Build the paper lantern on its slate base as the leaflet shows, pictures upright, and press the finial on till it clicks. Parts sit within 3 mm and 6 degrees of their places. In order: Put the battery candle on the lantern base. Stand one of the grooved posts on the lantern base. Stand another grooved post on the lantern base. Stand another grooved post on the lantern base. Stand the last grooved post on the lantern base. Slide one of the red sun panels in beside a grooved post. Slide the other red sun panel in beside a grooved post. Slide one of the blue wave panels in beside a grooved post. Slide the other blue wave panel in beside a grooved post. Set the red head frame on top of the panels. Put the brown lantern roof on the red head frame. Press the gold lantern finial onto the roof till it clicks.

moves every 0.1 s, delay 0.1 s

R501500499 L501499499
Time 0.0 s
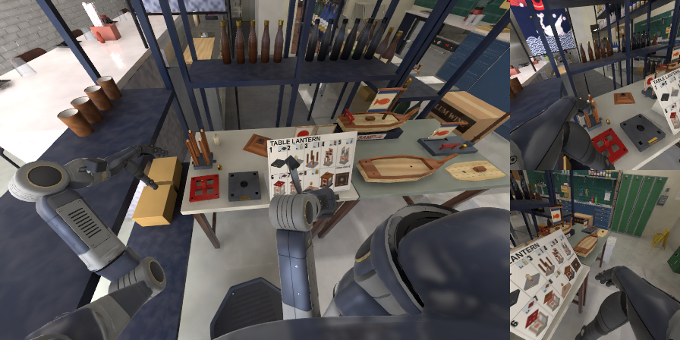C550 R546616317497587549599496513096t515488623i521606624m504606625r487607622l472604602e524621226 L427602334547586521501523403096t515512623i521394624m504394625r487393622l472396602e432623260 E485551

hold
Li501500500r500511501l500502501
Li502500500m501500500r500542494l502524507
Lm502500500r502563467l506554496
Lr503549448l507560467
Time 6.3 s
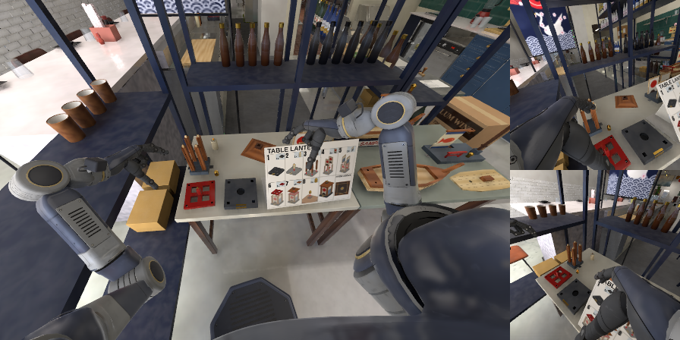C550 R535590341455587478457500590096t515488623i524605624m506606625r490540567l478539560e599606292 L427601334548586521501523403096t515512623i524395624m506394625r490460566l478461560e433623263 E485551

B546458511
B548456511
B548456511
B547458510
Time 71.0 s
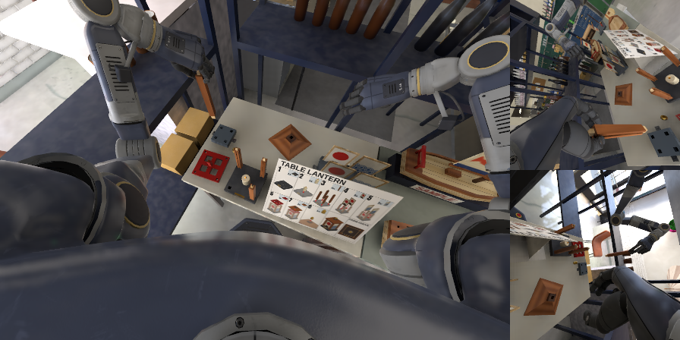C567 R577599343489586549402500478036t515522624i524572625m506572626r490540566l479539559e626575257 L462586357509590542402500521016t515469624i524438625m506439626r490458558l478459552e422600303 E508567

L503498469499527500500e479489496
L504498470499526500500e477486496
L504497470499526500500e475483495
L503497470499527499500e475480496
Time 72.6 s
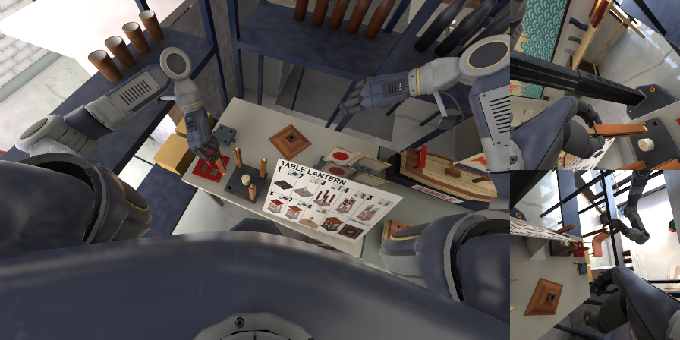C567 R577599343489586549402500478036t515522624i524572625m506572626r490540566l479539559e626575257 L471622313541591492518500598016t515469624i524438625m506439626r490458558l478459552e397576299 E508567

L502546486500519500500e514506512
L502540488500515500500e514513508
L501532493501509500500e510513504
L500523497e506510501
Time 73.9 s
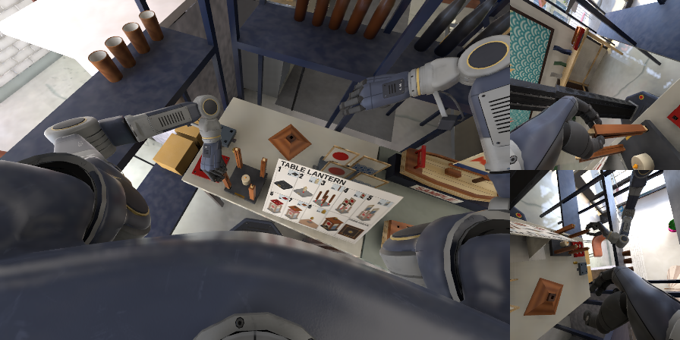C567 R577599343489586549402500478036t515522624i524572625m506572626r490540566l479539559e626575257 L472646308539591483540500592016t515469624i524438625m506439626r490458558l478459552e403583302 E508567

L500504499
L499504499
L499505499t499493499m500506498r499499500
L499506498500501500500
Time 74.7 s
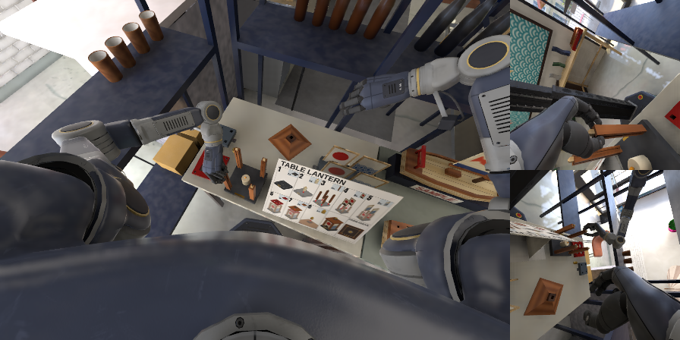C567 R577599343489586549402500478036t515522624i524572625m506572626r490540566l479539559e626575257 L472651308539590483541499591016t515470625i524439625m507439626r490457558l478459552e404585301 E508567

hold
L499501499
hold
L500501499
hold
R499499499500501500500t500504500i500496500m500495500 Lt501494498i500501500m499504498
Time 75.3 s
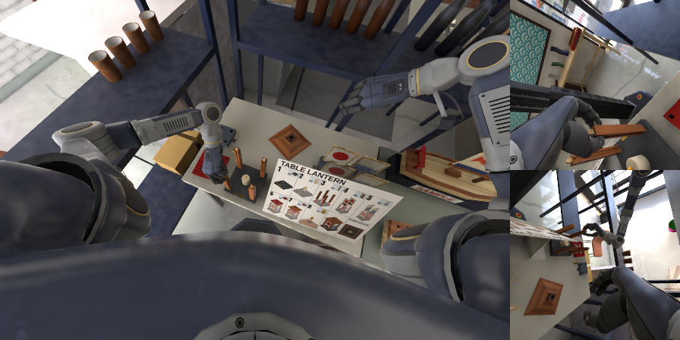C567 R577599343489586549402500478036t515522624i524572625m506572626r490540566l479539559e626575257 L471652308539590483541499591015t514470625i524439625m507439626r490457558l478459552e404585301 E508567

R499498499500506500500t500505500i500495500 L500499499t500498500m500501500
R499496499501512500500t500502500i500498500m500498500 L499498499t500501500i500499500m500499500
R498493498501518501500t500505499i500498500m500498499r500500499e503499486 Lt500502500i500498500m500498500
R498492498501523501500t500502500m500499500r500501500e505494483 Lt500503500i500496500m500497500
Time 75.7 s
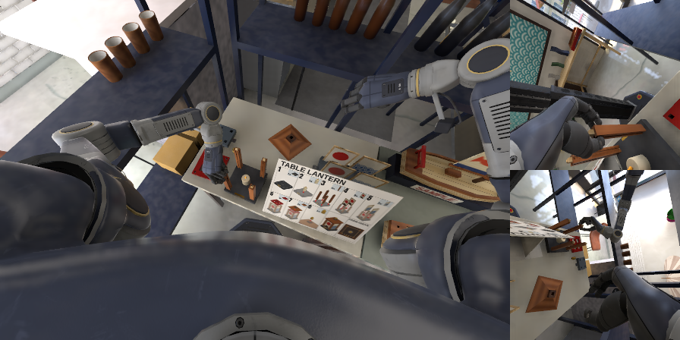C567 R577598343497586551400500495027t515526624i524568625m506568625r490540566l479539559e626575253 L471651308539591483541499591019t514472625i524438625m507438626r490457558l478459552e404585301 E508567

R498492499501525500500t500503499m500498499 L500499499t500504500i500495500m500496500
R498492499501526500500t500505499i499497499m500496499r500500497l500500498 L500497499t501508500i500491500m500490500r500502503l500501503
R498493500502527500500t500499500i500499500m501500500r500499500l500501500 L497488500t501506499i500494500r500501504
R499495500502527500500r500500501l500500501 L495479501i500496500r500500504e494488502
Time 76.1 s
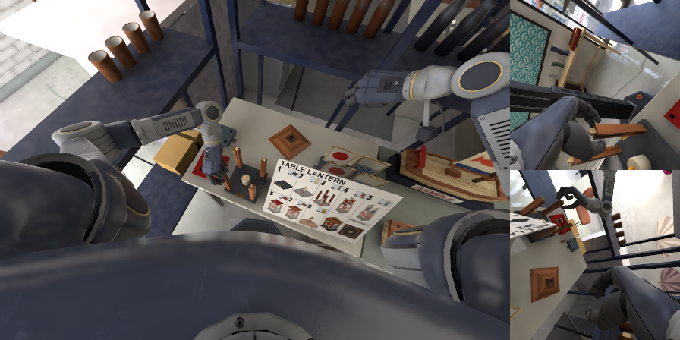C567 R577595344518585549406500534020t515530623i523565625m506565624r490540564l479539558e628571247 L471649308539590483541499591034t515479625i524429625m507429626r490459560l478460554e403584301 E508567

R499498499501527500500m500502501r500500502 L492471502500498500500m500499500r500500504l501502503e491484501
R500500499501527500500 L489465503500496500500t500499500r500500502l501502503e488484496
R501503500502526500500 L485458504500490499500t500499500r500500502e482484488
R502507500502526500500 L482454506499484499500r500500502l501500502e477479483
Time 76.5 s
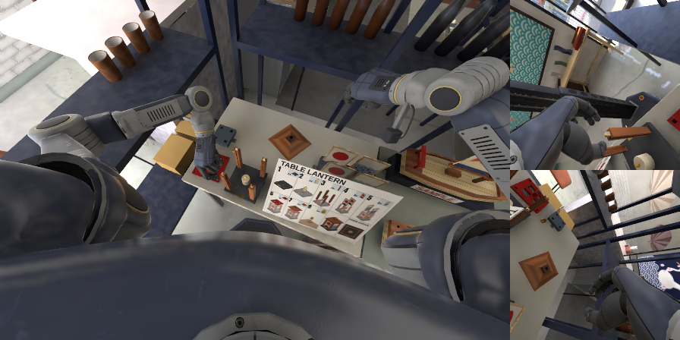C567 R578595344536584540427499568024t515527624i524566625m506567625r490540566l479539560e629566249 L467634310541590487534499594036t515479624i524428625m507427626r490459564l479462557e397577299 E508567

R504512500501527500500 L479453508499481499500e475466483
R506518500501527500500 L478454511499479499500r500501501l500499501e476466480
R509525501501527499500 L476458517499477498500r500501501l500499501e480476477
R511530501502528498500 L474463523500476498500e484483477
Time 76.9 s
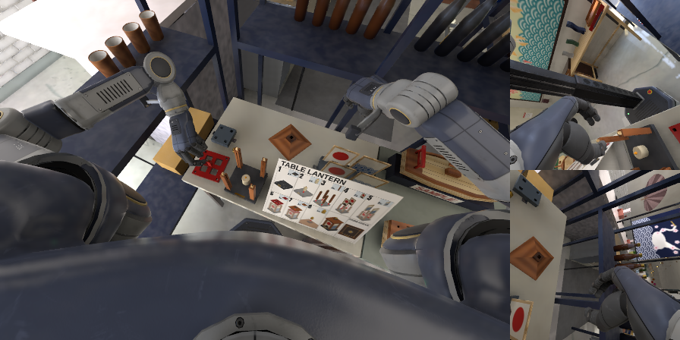C567 R582603344549584523460498592024t515527624i524566625m506567625r490540566l479539560e627571258 L457614316544590499503500600036t515479624i524428625m507427626r490460566l479461559e387564289 E508567

R512536501501528499500 L472469530500476499500e490487484
R513541500501527499500 L472476535500476498500e493490488
R515547499501526498500 L471482538500476498500e496493493
R516550497500525498500 L470485539501476499500e498494497
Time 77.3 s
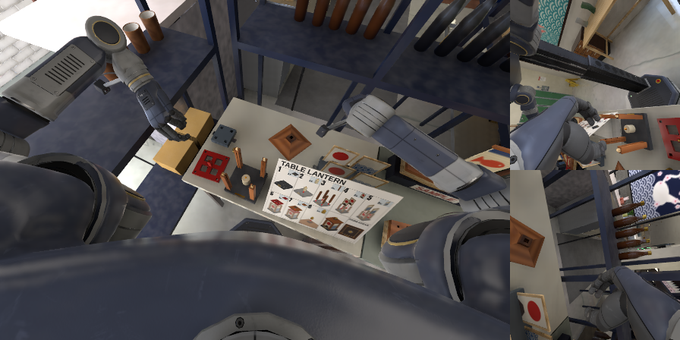C567 R588621343556583503500496600024t515527624i524566625m506567625r490540566l479539560e620583266 L445603332544589515467500594036t515479624i524428625m507428626r490460566l479461560e384560283 E508567

R516551496500523499500 L471488539501476499500e499494499
R515551496500521499500 L471490539501476499500e500494501
R513546496500516499500 L471493538501475499500
R512540496501511499500 L471496536501475499500
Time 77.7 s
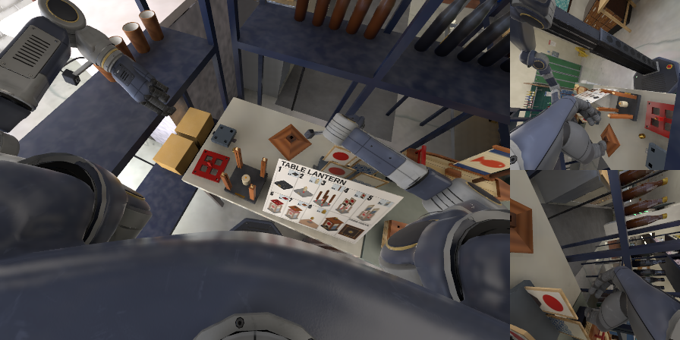C567 R594643342556582485531496595024t515527624i524566625m506567625r490540566l479539560e613593267 L431598350537588531435501576036t515479624i524428625m507428626r490460566l479461560e383557283 E508567

R511533496501506500500 L473499531502476500500
R509527496500502500500 L478502526502477500500
R507520496 L484502518501482500500
R505514497 L490501511501489500500
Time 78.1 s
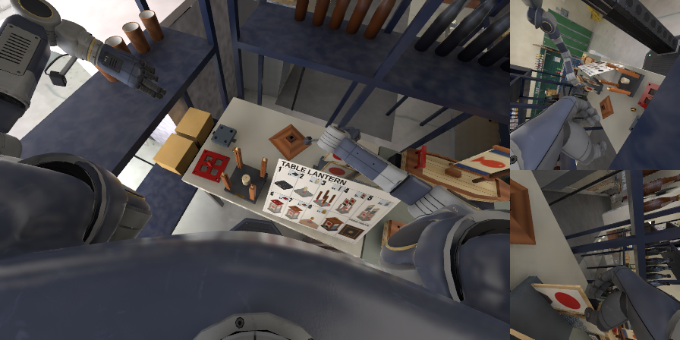C567 R598655340555581482536496593024t515527624i524566625m506567625r490540566l479539560e610598265 L420599363525587542414501551035t515479624i524428625m507428626r490460566l479461560e383559282 E508567

R503507498 L495500505501495500500
R502503499 L499500500
hold
hold
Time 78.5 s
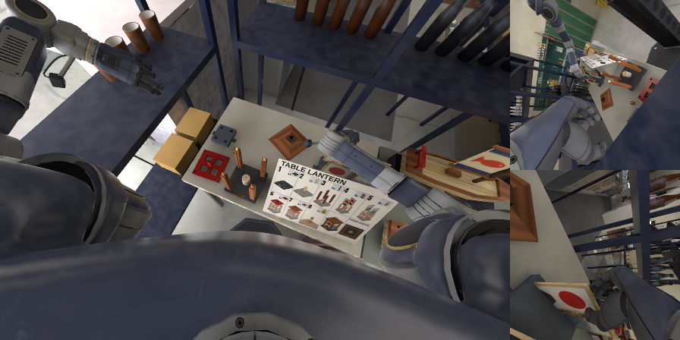C567 R599657340555582482536496593024t515527624i524566625m506567625r490540566l479539560e610599264 L419599364524587544412500547035t515479624i524428625m507428626r490460566l479461560e383560282 E508567

hold
hold
hold
R502499499 L502499499
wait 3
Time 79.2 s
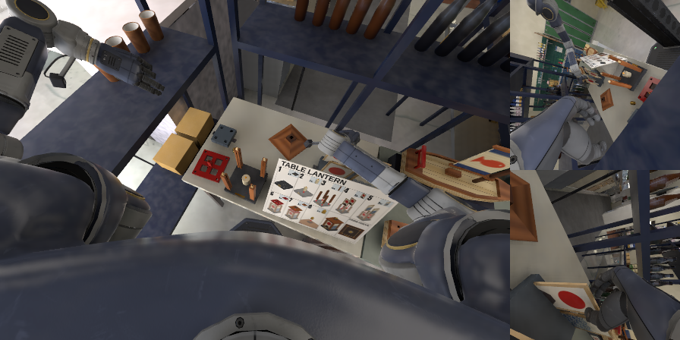C567 R599657340555582482536496593024t515527624i524566625m506567625r490540566l479539560e610599264 L419599364523587544412500547035t515479624i524428625m507428626r490460566l479461560e383560282 E508567

Rt500504500i500495500m500495500
R500500499
Ri500495500m500495500
Rt500503501i500495500m500495500
Ri500495500m500495500
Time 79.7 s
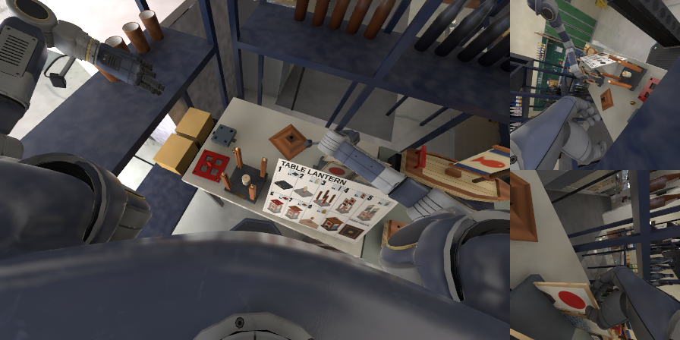C567 R599657340555582482536496593015t515531624i524560625m506561626r490540566l479539560e610599264 L419599364524587544412500547035t515479624i524428625m507428626r490460566l479461560e383560282 E508567

Rt500504500i500494500m500494500
Rt500506500i500494500m500494500
Rt500506500i500494500m500494500
Rt500505500
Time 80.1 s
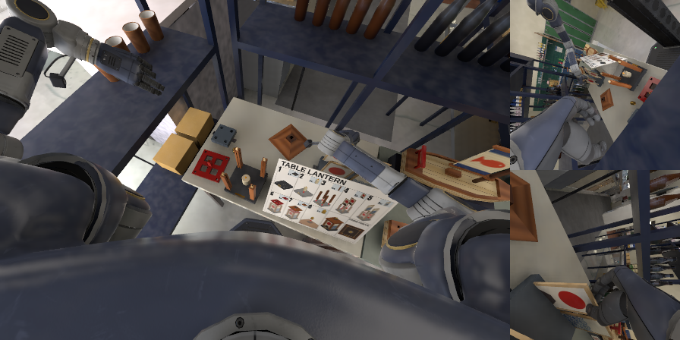C567 R599657340555582482536496593003t515536625i524554626m506554626r490540566l479539560e610599264 L419599364524587544412500547035t515479624i524428625m507428626r490460566l479461560e383560282 E508567

Rt500504499i499497499m500498499
Rt501508497i498496498m500497498r500500498l500501498
Rt501509497r500500497l501500497
R501495498t501510497i499494498m500495498r500500497l501500497
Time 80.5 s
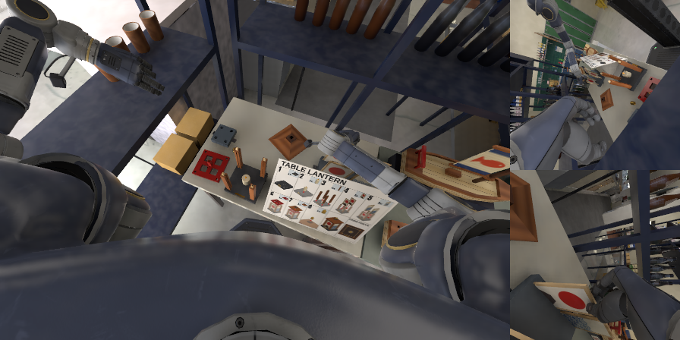C567 R599657340555582482536496593001t515537625i524552626m506552626r490540565l478539559e610599264 L419599364524587544412500547035t515479624i524428625m507428626r490460566l479461560e383560282 E508567

R501486498r500500497l501501497e504494502
R500479499e506491503
R499476500500498500500r500500497l500500498e507490502
R497470501500494500500l500500498e509488500
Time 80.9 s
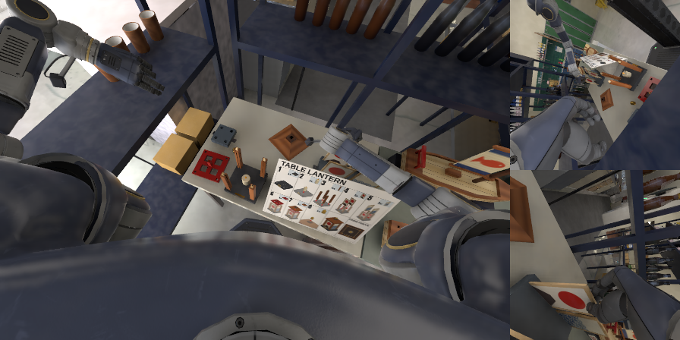C567 R599651340555582483536496593000t515537625i525552626m507552626r490540561l479540555e613596265 L419599364523587544412500547035t515479624i524428625m507428626r490460566l479461560e383560282 E508567

R494462502500488500500e513482498
R491455504500483500500r500501498l500501498e516477497
R489450504500480500500e517474496
R485449504500478501500e517472496
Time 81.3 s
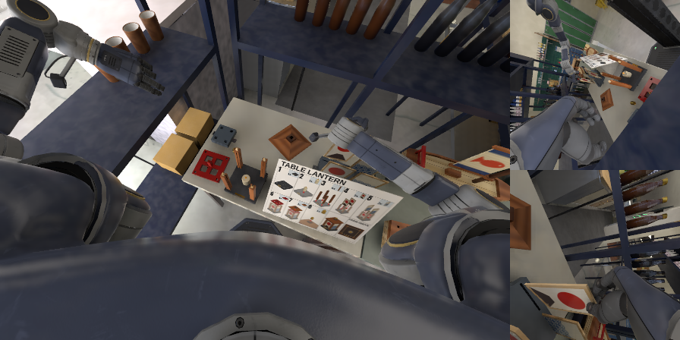C567 R596634342558582494516496599000t515537625i525552626m507552626r490540559l479540553e619586263 L419599364524587544412500547035t515479624i524428625m507428626r490460566l479461560e383560282 E508567

R481451504500476501500r500501499e515471496
R474455504500475500500e511473500
R467460503500474500500e507476504
R460467502500474500500e504480508
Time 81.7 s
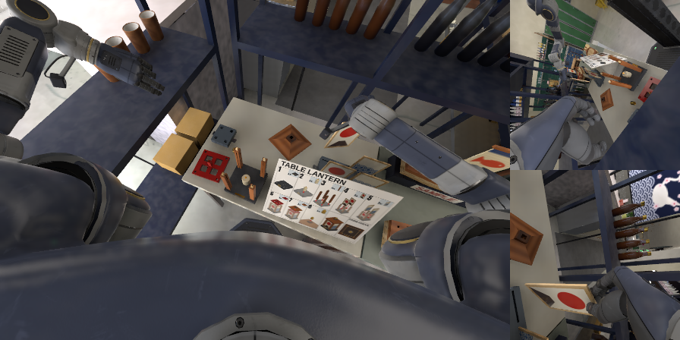C567 R586613345556582516479496598000t515537625i525552626m507552626r490541558l478541552e624574263 L419599364523587544412500547035t515479624i524428625m507428626r490460566l479461560e383560282 E508567

R455474500500475500500e500482513
R452478500500475501500
R452480500500475501500
R452481499500475501500
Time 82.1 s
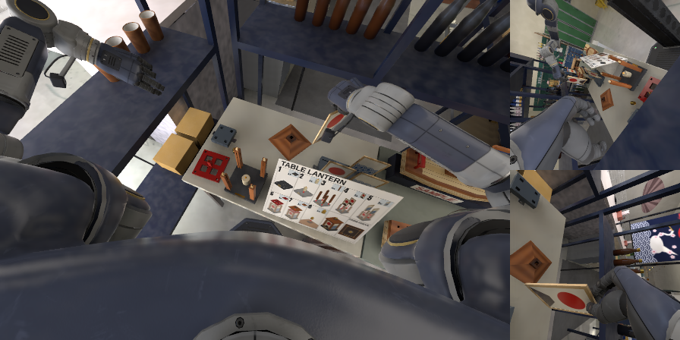C567 R565601347545582535443496582000t515537625i525552626m507552626r490541558l478541552e624568269 L419599364523587544412500547035t515479624i524428625m507428626r490460566l479461560e383560282 E508567

R452481500500476500500e493485522
R452482499500475500500e492483522
R452482497500474501500e491485520
R454483492500474501500e490489518
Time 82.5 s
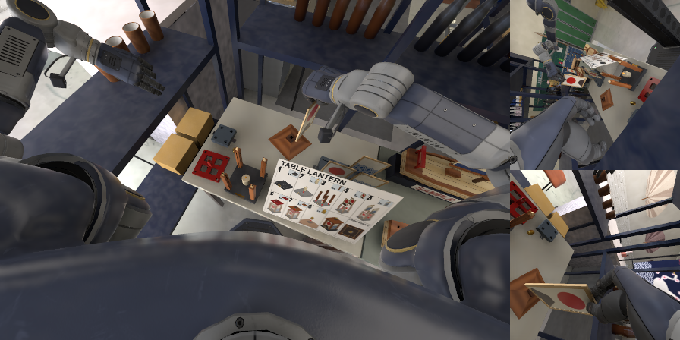C567 R543593347529582550416497555000t515537625i525552626m507552626r490541558l478541552e620560278 L419599364523587544412500547035t515479624i524428625m507428626r490460566l479461560e383560282 E508567

R456486486500474501500e491493515 L501499498
R459489479500474501500e491495513
R462492473500474501500e493497510
R464495468500473501500
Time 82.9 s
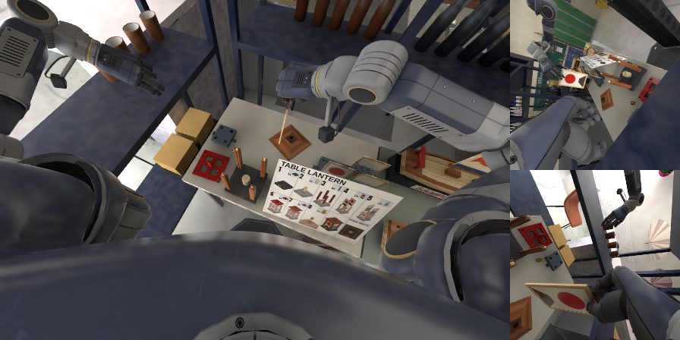C567 R522587341507582557402496518000t515537625i525552626m507552626r490541558l478541552e617557284 L419599364524587544412500547035t515479624i524428625m507428626r490460566l479461560e383559282 E508567

R465496465500473500500
R465497464500473500500
R465497465500473501500
R466498466500473501500t502510497r499501500
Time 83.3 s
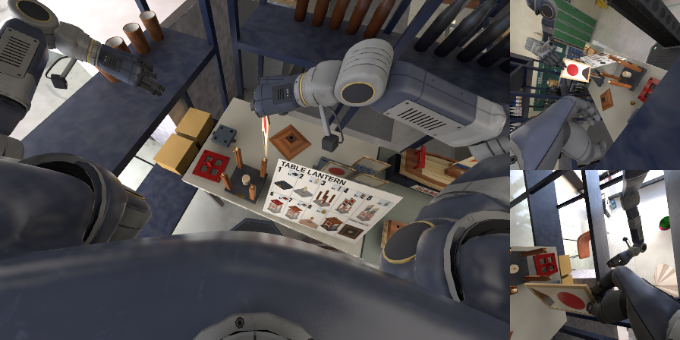C567 R505586326484582555403496477000t515537625i525552626m507552626r490541558l478541552e611560291 L419600364524587544412500547035t515479624i524428625m507428626r490460566l479461560e383560282 E508567

R468499467500473500500e480507520
R473501469500473500500
R480504473500474500500
R486509477499474500500
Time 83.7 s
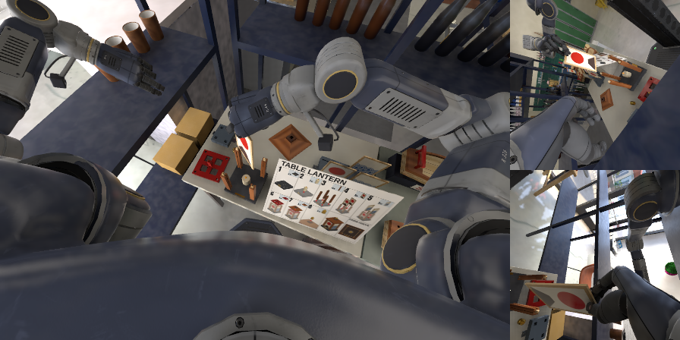C567 R491586312463582544420496440000t516537625i525552626m507552626r490542558l478541552e602564298 L419599364524587544412500547035t515479624i524428625m507428626r490460566l479461560e384560282 E508567

R493514482500473500500
R497516485500473501500e485519505
R499517487500475500500
R500519490500481500500
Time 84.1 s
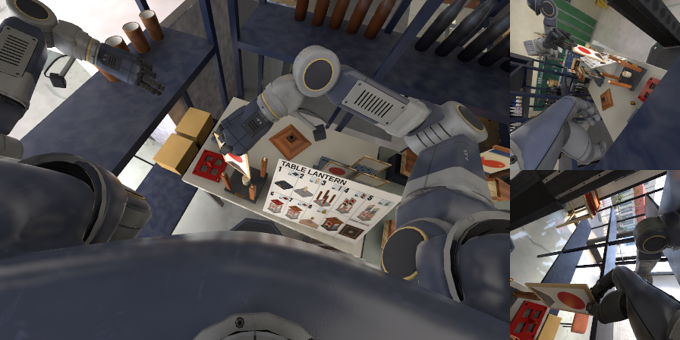C567 R487592304448582525450495413000t516537625i525552626m507552626r490542558l478541552e595573301 L419599364523587544412500547035t515479624i524428625m507428626r490460566l479461560e383560282 E508567

R501523494500490500500
R501521497500496500500
R502513498
R502506499
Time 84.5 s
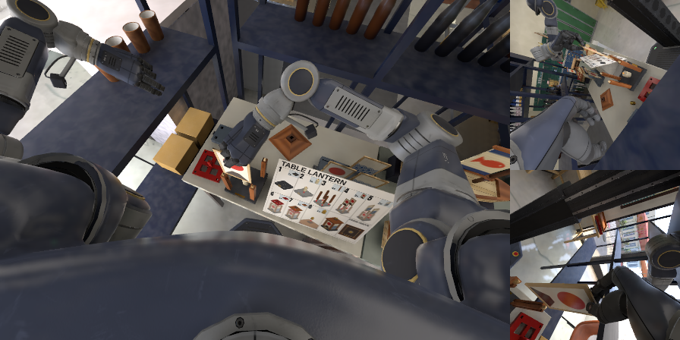C567 R487601301445582517464495407000t516537625i525552626m507552626r490542558l478541552e593579300 L419599364524587544412500547035t515479624i524428625m507428626r490460566l479461560e384560282 E508567

R501503500
hold
hold
hold
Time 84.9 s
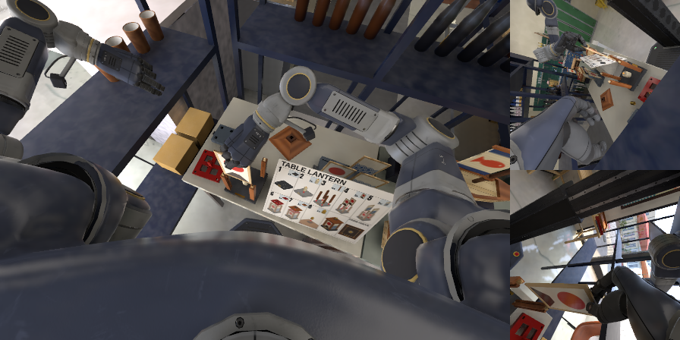C567 R487603302445582517463495407000t516537625i525552626m507552626r490542558l478541552e593579300 L419599364524587544412500547035t515479624i524428625m507428626r490460566l479461560e383560282 E508567

hold
hold
R502500498e501496501
hold
hold
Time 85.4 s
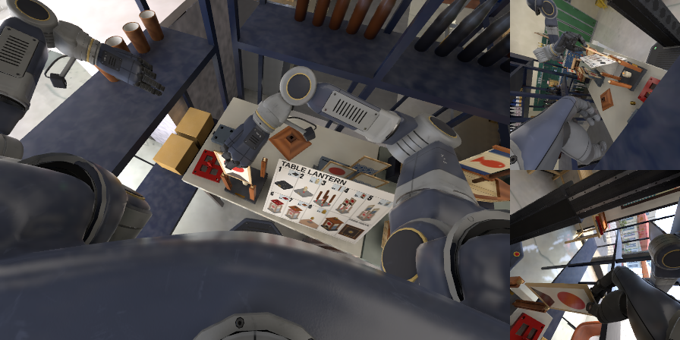C567 R487603301445582517463495407000t516537625i525552626m507552626r490542558l478541552e593578300 L419599364524587544412500547035t515479624i524428625m507428626r490460566l479461560e383560282 E508567

R501499498
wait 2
R501504498501501501500
R501509498501502502500
R501510498501501501500
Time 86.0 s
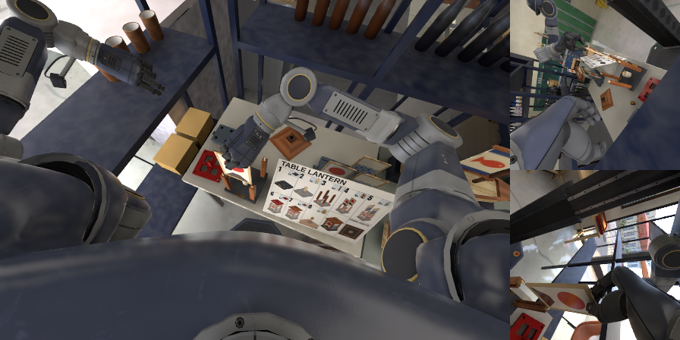C567 R487604301445581519462496407000t516537625i525552626m507552626r490542558l478541552e594580298 L419599364524587544412500547035t515479624i524428625m507428626r490460566l479461560e384560282 E508567

R501509498
R501506498
R501503499
hold
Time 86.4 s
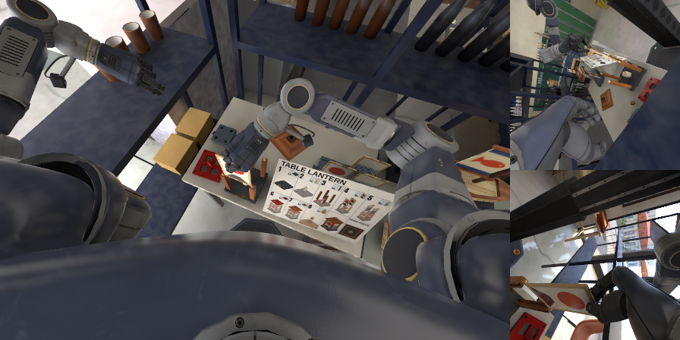C567 R487608301444581519462496408000t516537625i525552626m507552626r490542558l478541552e594582298 L419599364524587544412500547035t515479624i524428625m507428626r490460566l479461560e383560282 E508567

hold
hold
R501500498
R500502498
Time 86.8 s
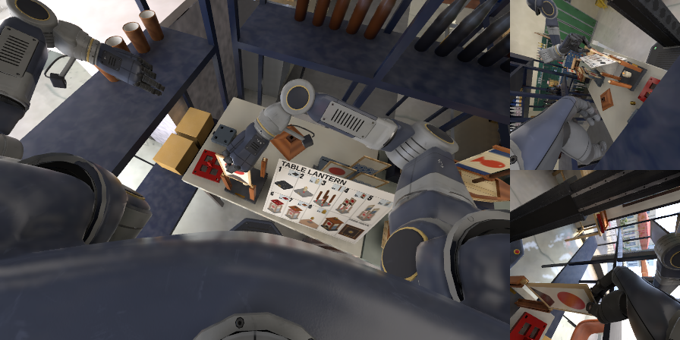C567 R487608301444581519462496408000t516537625i525552626m507552626r490542558l478541552e594582298 L419599364524587544412500547035t515479624i524428625m507428626r490460566l479461560e383560282 E508567

R500503498
R501504498
R501504498
R501505499
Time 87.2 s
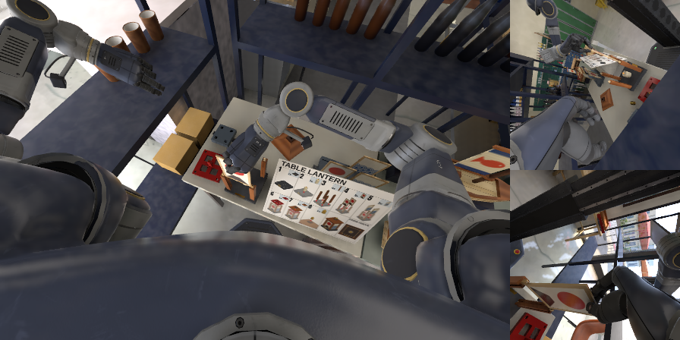C567 R487610301444581519462496408000t516537625i525552626m507552626r490542558l478541552e594583297 L419599364524587544412500547035t515479624i524428625m507428626r490460566l479461560e384560282 E508567

R501504499
R501503499
Rt503511497m499495497
hold
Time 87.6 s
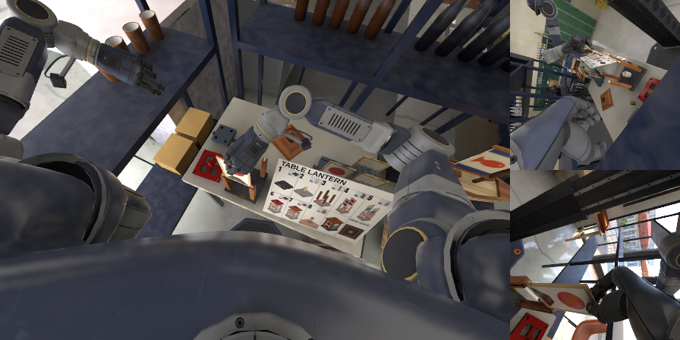C567 R487611301444581519462496408000t516537625i525552626m507552626r490542558l478541552e594584297 L419599364524587544412500547035t515479624i524428625m507428626r490460566l479461560e383560282 E508567

hold
hold
R501507498
R501515498e501505497
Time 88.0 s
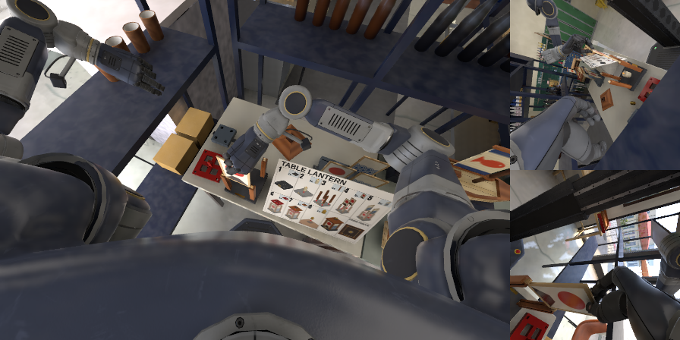C567 R487612301444581519462496408000t516537625i525552626m507552626r490542558l478541552e594584296 L419599364524587544412500547035t515479624i524428625m507428626r490460566l479461560e383560282 E508567

R502524499500499500500e500508495
R502530500e498513493
R501536499e497516491
R501540498e497517490
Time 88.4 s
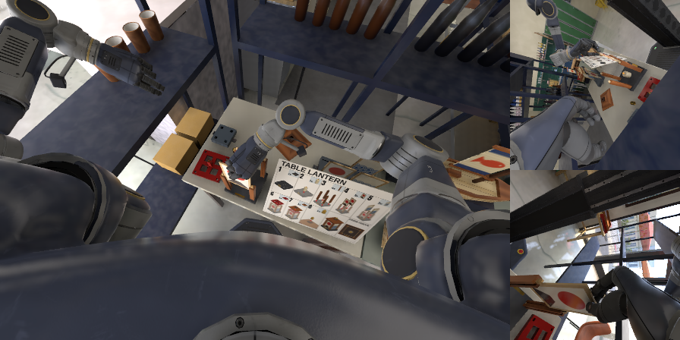C567 R487625301444581519463496407000t516537625i525552626m507552626r490542558l478541552e594590293 L419599364524587544412500547035t515479624i524428625m507428626r490460566l479461560e383560282 E508567

R501542498501499499500
R501541499
R501537499500500500500
R501532499e496512492
